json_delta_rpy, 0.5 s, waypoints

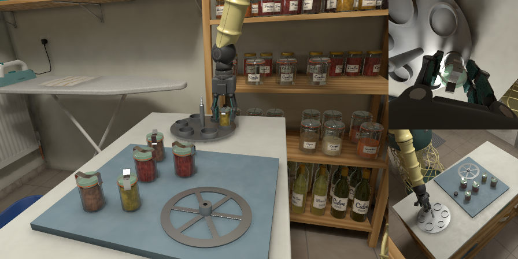R 573 -521 64, 0 0 -100, -97 22 0, 53. Base. Camera 614 481 410, 7 -93 -37, -100 -6 -6

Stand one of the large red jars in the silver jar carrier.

{"arm": {"position": {"x": 3.1, "y": 13.0, "z": 82.0}, "rotation": {"roll": 0.0, "pitch": -0.2, "yaw": 2.5}}}
